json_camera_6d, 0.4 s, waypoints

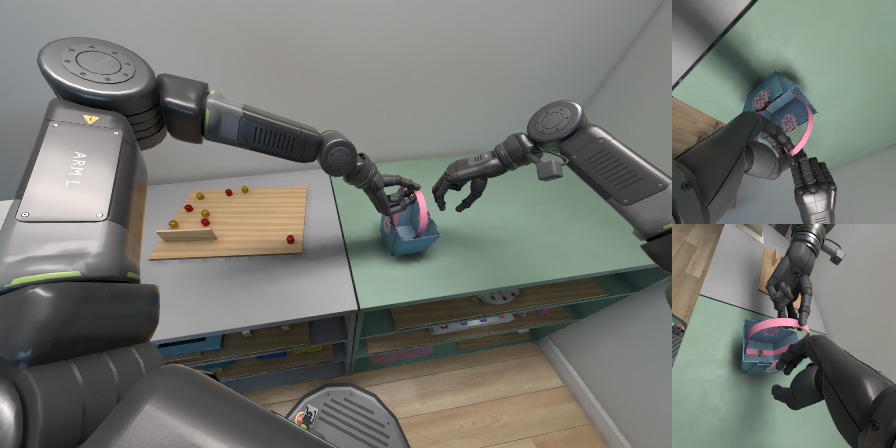R 278 -45 540, 2 68 73, -94 -24 25, 22, tips 15 28 125, 24 65 125, 6 65 125, -10 40 66, -21 39 60. L 181 -77 522, 98 -8 16, 5 -75 -66, 0, tips 15 -38 124, 24 -52 125, 6 -53 125, -10 -42 57, -21 -42 51. Base. Head 22 44. Camera 508, -2 -69 -73
{"right": {"position": [0.278, -0.045, 0.540], "rotation": [-0.351, 0.687, -0.636, -0.936, -0.244, 0.253], "gripper": 0.022, "thumb": [0.015, 0.028, 0.125], "index": [0.024, 0.065, 0.125], "middle": [0.006, 0.065, 0.125], "ring": [-0.010, 0.040, 0.066], "little": [-0.021, 0.039, 0.060]}, "left": {"position": [0.181, -0.077, 0.522], "rotation": [-0.173, -0.662, 0.729, 0.051, -0.746, -0.664], "gripper": 0.000, "thumb": [0.015, -0.038, 0.124], "index": [0.024, -0.052, 0.125], "middle": [0.006, -0.053, 0.125], "ring": [-0.010, -0.042, 0.057], "little": [-0.021, -0.042, 0.051]}, "base": [0.000, 0.000, 0.000], "head": [0.378, 0.764]}

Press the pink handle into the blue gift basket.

{"right": {"position": [0.278, -0.045, 0.540], "rotation": [-0.351, 0.687, -0.636, -0.936, -0.244, 0.253], "gripper": 0.022, "thumb": [0.015, 0.029, 0.125], "index": [0.024, 0.065, 0.125], "middle": [0.006, 0.065, 0.125], "ring": [-0.010, 0.040, 0.065], "little": [-0.022, 0.039, 0.059]}, "left": {"position": [0.181, -0.072, 0.526], "rotation": [-0.173, -0.661, 0.730, 0.053, -0.746, -0.664], "gripper": 0.000, "thumb": [0.015, -0.044, 0.122], "index": [0.024, -0.050, 0.124], "middle": [0.006, -0.050, 0.124], "ring": [-0.010, -0.043, 0.056], "little": [-0.022, -0.042, 0.051]}, "base": [0.000, 0.000, 0.000], "head": [0.378, 0.764]}
